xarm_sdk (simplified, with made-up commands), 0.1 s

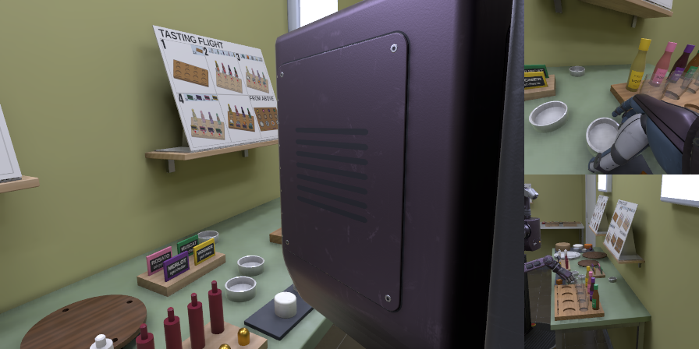R 458 -184 875, 17 51 -84, 94 -33 0, 49, tips 13 -3 104, 12 81 106, 5 37 62, -8 34 56, -18 33 50. Base. Camera -114 217 1178, 87 -47 -18, -48 -87 -4
arm.set_servo_cartesian([458.1, -184.2, 875.4, -179.7, -32.4, 70.7])
arm.set_gripper_position(520)
arm.move_thumb(12.9, -2.9, 104.4)
arm.move_index(12.4, 81.4, 105.6)
arm.move_middle(5.4, 36.7, 62.2)
arm.move_ring(-8.5, 34.0, 55.6)
arm.move_little(-18.1, 33.2, 49.9)
base.move(0.0, 0.0, 0.0)

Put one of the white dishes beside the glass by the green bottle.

arm.set_servo_cartesian([459.0, -181.4, 870.3, -179.8, -32.3, 70.7])
arm.set_gripper_position(519)
arm.move_thumb(12.9, -2.8, 104.5)
arm.move_index(12.4, 81.5, 105.6)
arm.move_middle(5.4, 36.7, 62.3)
arm.move_ring(-8.5, 34.2, 55.1)
arm.move_little(-17.4, 33.3, 49.2)
base.move(0.0, 0.1, 0.0)
